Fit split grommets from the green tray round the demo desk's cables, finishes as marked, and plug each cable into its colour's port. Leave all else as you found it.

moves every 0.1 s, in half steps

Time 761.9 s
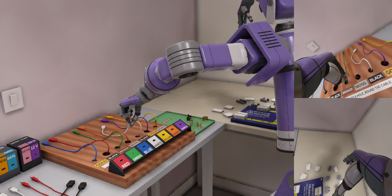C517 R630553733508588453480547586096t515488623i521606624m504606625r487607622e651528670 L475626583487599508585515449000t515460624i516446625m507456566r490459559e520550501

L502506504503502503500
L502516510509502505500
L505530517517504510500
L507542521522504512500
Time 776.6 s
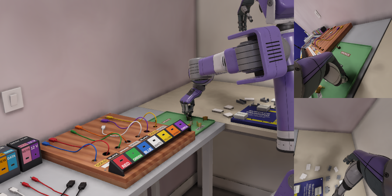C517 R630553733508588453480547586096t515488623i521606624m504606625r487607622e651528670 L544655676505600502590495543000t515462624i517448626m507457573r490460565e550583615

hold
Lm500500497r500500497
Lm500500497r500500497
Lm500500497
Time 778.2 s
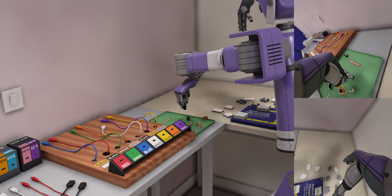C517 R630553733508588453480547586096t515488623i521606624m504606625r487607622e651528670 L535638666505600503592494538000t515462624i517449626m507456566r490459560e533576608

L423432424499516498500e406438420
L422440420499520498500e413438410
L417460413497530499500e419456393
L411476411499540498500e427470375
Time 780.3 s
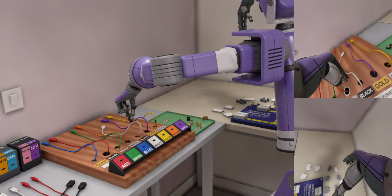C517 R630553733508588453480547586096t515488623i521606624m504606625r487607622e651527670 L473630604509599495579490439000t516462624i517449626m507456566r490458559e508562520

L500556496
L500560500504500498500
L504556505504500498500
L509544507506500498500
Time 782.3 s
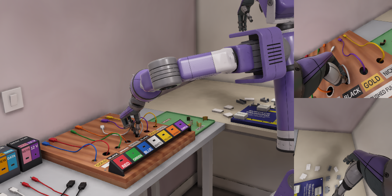C517 R630553733508588453480547586096t515488623i521606624m504606625r487607622e651527670 L478647608517598501577487438000t515462624i517449626m507456566r490458559e507566525

L497502497
hold
L500502500498500501500
L501502502495500504500
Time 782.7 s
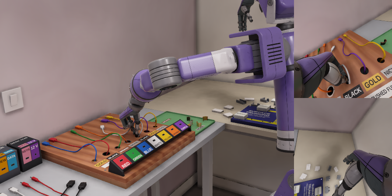C517 R630553733508588453480547586096t515488623i521606624m504606625r487607622e651527670 L477647607517599501577487438000t515462624i517449626m507456566r490458559e507566525

L502502504495500504500
L502504504496500506500
L503504501496500510500
L505504502498498516500e494496502
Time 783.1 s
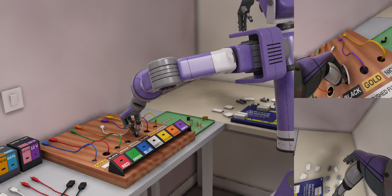C517 R630553733508588453480547586096t515488623i521606624m504606625r487607622e651527670 L477648608512599497578489438000t515462624i517449626m507456566r490458559e506566527

L505502502504498520500
L504502500508500520500
L504502498512500519500
L501502497516500517500
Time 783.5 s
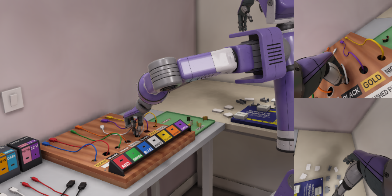C517 R630553733508588453480547586096t515488623i521606624m504606625r487607622e651527670 L478648608497600503579504439000t515462624i517449625m507456566r490458559e507566525

L501504497518500517500
L503504497516500517500
L502502499511500511500
hold
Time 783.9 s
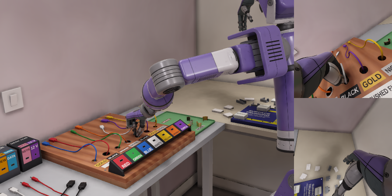C517 R630553733508588453480547586096t515488623i521606624m504606625r487607622e651527670 L478648608487598514578519440000t514462624i517449626m507456566r490458559e508567522

hold
Li500506498
Lt501497499i500503499m500501502r500501502
Lt501501500i499496500m500501505r500501505
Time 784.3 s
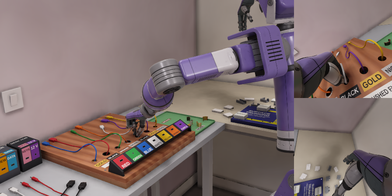C517 R630553733508588453480547586096t515488623i521606624m504606625r487607622e651527670 L478648608487598514578519440000t514463624i517448626m507456567r490458559e508567522

Lt501504500i499490501m500500506r500501506
Lt501505500i499491500m500500505r500501505
hold
Lt500504500
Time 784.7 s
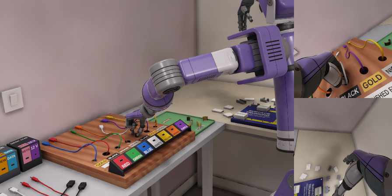C517 R630553733508588453480547586096t515488623i521606624m504606625r487607622e651527670 L478648608486598514578519440003t515466624i516440626m507457574r490460566e508567522

hold
hold
L501500497
Lt500503501
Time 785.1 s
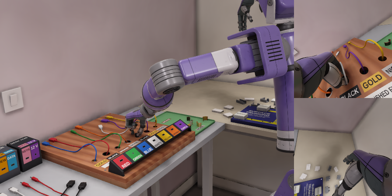C517 R630553733508588453480547586096t515488623i521606624m504606625r487607622e651527670 L478648608486598514578519440003t515466624i516439626m507457574r490460566e508567522

L503498497t500504501
L505496496
L503494497
L502490499t499506502
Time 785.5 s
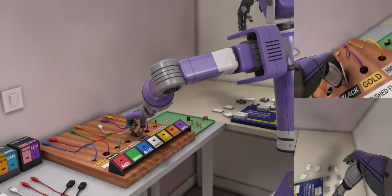C517 R629553733508588453480547586096t515488623i521606624m504606625r487607622e651527670 L478648608486598514578519440003t516466624i516439626m507457574r490460566e508567521

L502484499
L500478500
L495480504
L490484508t500498500
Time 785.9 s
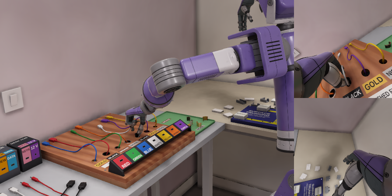C517 R630553733508588453480547586096t515488623i521606624m504606625r487607622e651527670 L478644608486598514578519440008t515471625i516439626m507457574r490460566e509566520

L489490509t500497499
L490496508t500497499
hold
L498500501
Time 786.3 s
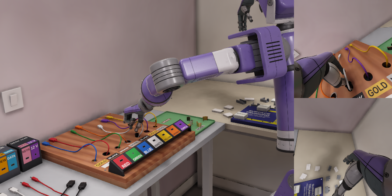C517 R630553733508588453480547586096t515488623i521606624m504606625r487607622e651527670 L476643609486598514578519440005t515468625i516439626m507457574r490460566e508566521

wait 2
L499500498
L500500494499498503500
L498500486500494506500
L497500482501490508500
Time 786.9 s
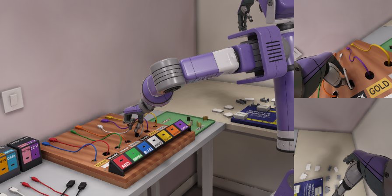C517 R630553733508588453480547586096t515488623i521606624m504606625r487607622e651527670 L476643607483598514579522443005t515468625i516439626m507457574r490460566e508566520

L498504486500492506500
L499510492502496504500
L498512496
L501512497
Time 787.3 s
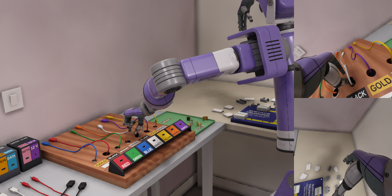C517 R630553733508588453480547586096t515488623i521606624m504606625r487607622e651527670 L475644606480597514580524445005t515468625i516439626m507457574r490460566e509566519

L501510497
L501512497
L500514500t501501500
L499514503498500501500
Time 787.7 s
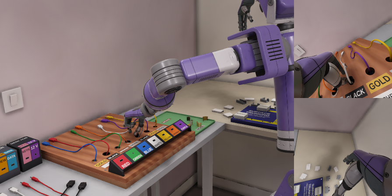C517 R630553733508588453480547586096t515488623i521606624m504606625r487607622e651527670 L476646605480597514580524445003t515465624i516439626m507457574r490460566e509567520

L498510505
L498502505t501502501
L499490503t501502501
L501482502500502500500
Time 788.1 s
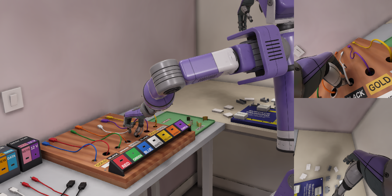C517 R630553733508588453480547586096t515488623i521606624m504606625r487607622e651528670 L475646606480597513580524445006t516468625i516439626m507457574r490460566e508567521

L502482510500506496500t499500500
L502486516499508492500
L502490516499508492500t500499500
L502494510500506494500
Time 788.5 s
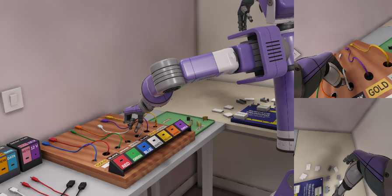C517 R630553733508588453480547586096t515488623i521606624m504606625r487607622e651527670 L476643609486598514578520441005t515468625i516439626m507457574r490460566e508566520

hold
L501498502
hold
hold
L500488500497506497500
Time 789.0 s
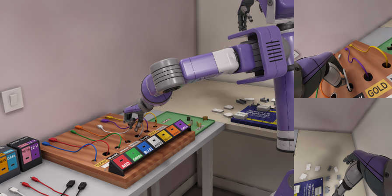C517 R630553733508588453480547586096t515488623i521606624m504606625r487607622e651527670 L476643610487598514577519440005t515467625i516439626m507457574r490460566e508566521

L500472500492516492500
L503454503489532489500
L509444507486548486500
L523446514485560489500
